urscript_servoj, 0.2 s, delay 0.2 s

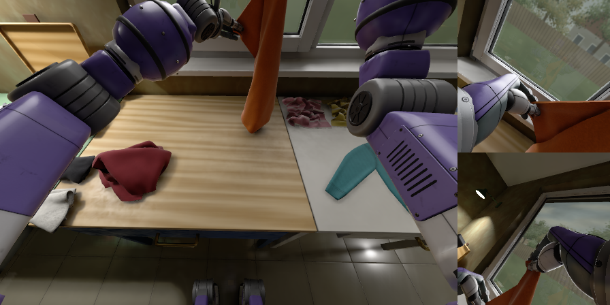R joints 103 13 -2 59 76 -61 -41, 727 -122 1316, 58 64 -50, 34 37 86, 0, tips 13 39 125, 20 50 126, 4 53 127, -12 45 120. L joints 109 15 -68 62 34 -41 116, 784 -31 1147, 49 -78 -39, -84 -54 0, 0, tips 17 -42 126, 23 -56 127, 3 -51 126, -13 -47 122. Torso joints 421. Base. Head 0 53. Camera 165 0 1294, 61 0 -79, 0 -100 0
servoj([1.7971, 0.2312, -0.0328, 1.0337, 1.3190, -1.0655, -0.7183]) # right
rq_move(255) # right
set_thumb([0.013, 0.039, 0.125]) # right
set_index([0.020, 0.050, 0.126]) # right
set_middle([0.004, 0.053, 0.127]) # right
set_ring([-0.012, 0.045, 0.120]) # right
servoj([1.9005, 0.2547, -1.1929, 1.0809, 0.5982, -0.7071, 2.0269]) # left
rq_move(255) # left
set_thumb([0.017, -0.042, 0.126]) # left
set_index([0.023, -0.056, 0.127]) # left
set_middle([0.003, -0.051, 0.126]) # left
set_ring([-0.013, -0.047, 0.122]) # left
set_torso([0.421])
set_base([0.000, 0.000, 0.0000])
set_head([0.0004, 0.9189])

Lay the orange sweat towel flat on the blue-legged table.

servoj([1.8089, 0.2274, -0.0382, 1.0062, 1.3264, -1.0571, -0.7355]) # right
rq_move(254) # right
set_thumb([0.016, 0.062, 0.117]) # right
set_index([0.020, 0.039, 0.121]) # right
set_middle([0.005, 0.045, 0.123]) # right
servoj([1.9625, 0.3401, -1.1907, 1.1402, 0.7262, -0.8049, 1.8919]) # left
set_thumb([0.018, -0.071, 0.114]) # left
set_index([0.020, -0.038, 0.120]) # left
set_middle([0.004, -0.042, 0.121]) # left
set_ring([-0.013, -0.046, 0.122]) # left
set_base([0.000, 0.000, 0.0001])
